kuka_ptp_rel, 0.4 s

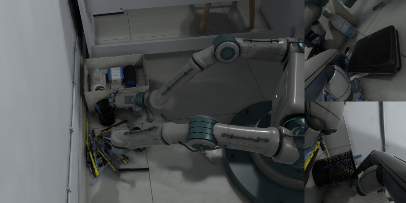R joints 99 -12 21 58 10 46 -82, 771 12 89, 69 -30 -66, 69 55 47, 0, tips 15 40 122, 17 56 121, 6 35 81, -9 30 73, -18 32 66. L joints 97 9 12 47 51 -47 -102, 688 139 -3, 19 3 -98, -29 96 -3, 3, tips 18 -32 104, 18 -64 104, 6 -36 87, -9 -32 78, -18 -32 70. Torso joints 21. Camera 342 805 1190, 19 -60 -78, -96 -30 0

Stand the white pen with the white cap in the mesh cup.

L: PTP_REL {A1 1.48, A2 1.94, A3 1.12, A4 3.83, A5 -1.11, A6 -3.16, A7 -4.03}
L: GRIP(2.9)
L: SET_index({index_x 0.4, index_y -0.1, index_z 0.9})
